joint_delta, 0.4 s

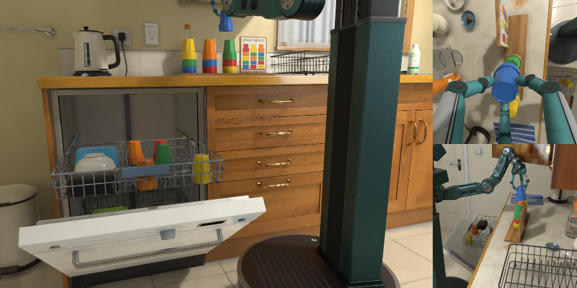R joints 65 93 64 -38 -110 -162, 232 -541 1189, -8 -20 -98, 38 90 -21, 44, tips 0 -30 152, 27 15 152, -25 15 152. Torso joints 485. Base. Camera 440 983 890, -10 -98 -19, -99 11 -1

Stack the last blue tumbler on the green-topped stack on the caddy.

R541472518549478495485t500509497i486493495m514492495 B500500500
